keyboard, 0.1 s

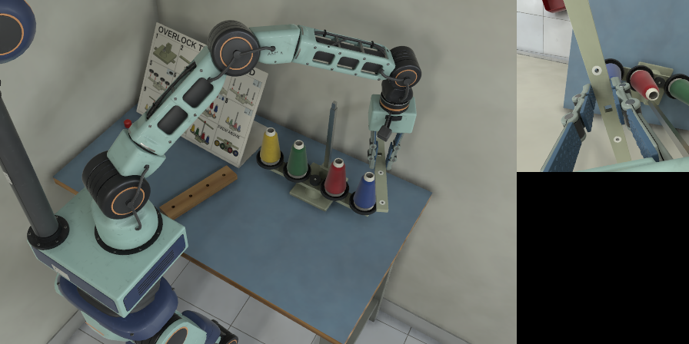R 285 1048 947, -1 100 0, -100 0 10, 25. Base. Camera 2083, -1 75 66, 100 1 0

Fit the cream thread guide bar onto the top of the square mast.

> a8 r20 w16 q8 x9
